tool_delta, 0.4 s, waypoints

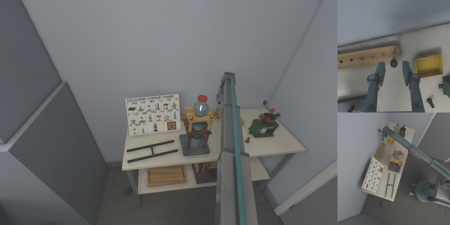R 436 721 1049, 1 98 21, 100 0 -6, 36. Camera 921, 0 64 77, 100 0 0

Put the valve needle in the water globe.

R494500530
